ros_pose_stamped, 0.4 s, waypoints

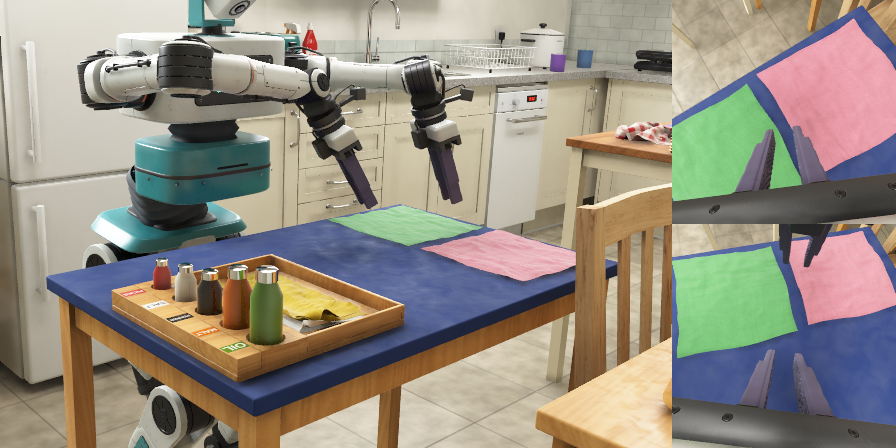R 394 135 101, 22 44 -87, 89 -45 0, 28. L 480 306 100, 16 30 -94, 89 -45 1, 27. Base. Camera 1446 -1078 480, -66 71 -26, 72 69 3
right_pose: {position: {x: 0.3938, y: 0.1352, z: 0.1007}, orientation: {x: -0.825, y: -0.505, z: -0.216, w: 0.135}}
right_gripper: {position: 0.0277}
left_pose: {position: {x: 0.4803, y: 0.3055, z: 0.1001}, orientation: {x: -0.840, y: -0.515, z: -0.149, w: 0.088}}
left_gripper: {position: 0.0272}
base: {forward: 0.0000, left: 0.0000, turn_left: 0.000}

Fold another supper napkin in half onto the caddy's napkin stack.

right_pose: {position: {x: 0.3408, y: 0.2251, z: 0.0816}, orientation: {x: -0.727, y: -0.637, z: -0.192, w: 0.169}}
left_pose: {position: {x: 0.3669, y: 0.4215, z: 0.0803}, orientation: {x: -0.740, y: -0.645, z: -0.144, w: 0.126}}
